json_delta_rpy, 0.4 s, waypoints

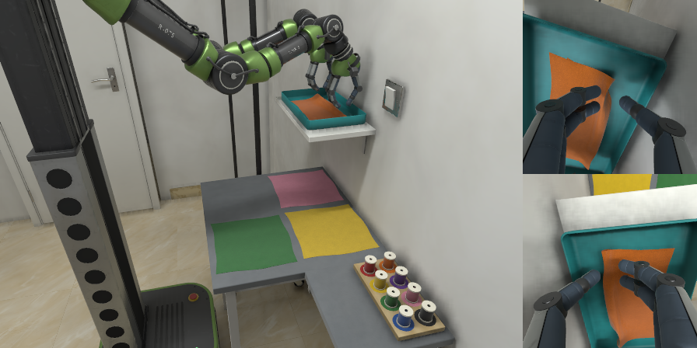R 742 -17 408, 0 0 -100, -100 0 0, 24, tips 0 -21 146, 12 20 146, -12 20 147. L 743 188 407, 0 0 -100, 98 19 0, 24, tips 0 21 146, 12 -20 147, -12 -20 147. Base. Camera 263 -1042 777, 17 85 -50, 98 -21 -3

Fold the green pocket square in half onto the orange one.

{"right": {"position": {"x": -28.0, "y": -0.3, "z": 36.3}, "rotation": {"roll": 0.0, "pitch": 0.1, "yaw": 0.0}, "grip": 0.28, "thumb": {"thumb_x": 0.0, "thumb_y": -6.0, "thumb_z": 0.0}, "index": {"index_x": 0.0, "index_y": 6.0, "index_z": 0.0}, "middle": {"middle_x": 0.0, "middle_y": 6.0, "middle_z": 0.0}}, "left": {"position": {"x": -27.7, "y": -0.3, "z": 38.1}, "rotation": {"roll": 0.0, "pitch": 0.0, "yaw": 0.8}, "grip": 0.28, "thumb": {"thumb_x": 0.0, "thumb_y": 6.0, "thumb_z": 0.0}, "index": {"index_x": 0.0, "index_y": -6.0, "index_z": 0.0}, "middle": {"middle_x": 0.0, "middle_y": -6.0, "middle_z": 0.0}}, "base": {"forward": 0.0, "left": -0.1, "turn_left": 0.0}}
